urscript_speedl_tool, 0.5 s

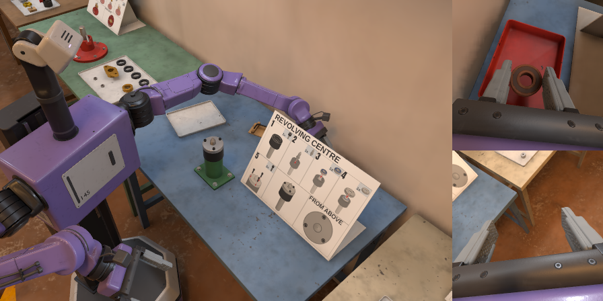R -151 781 359, 76 64 -8, -10 0 -99, 94. L 361 1008 970, 55 64 -53, -69 -1 -72, 46. Base. Camera 1883, -1 71 70, 100 1 0

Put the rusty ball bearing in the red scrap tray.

speedl(in_tool([0.000, 0.000, 0.000, 0.00, 0.00, 0.00]), a=5) # right
rq_move(0) # right
speedl(in_tool([0.007, 0.001, 0.011, 0.00, 0.00, 0.00]), a=5) # left
rq_move(158) # left
set_base([0.000, 0.000, 0.000])
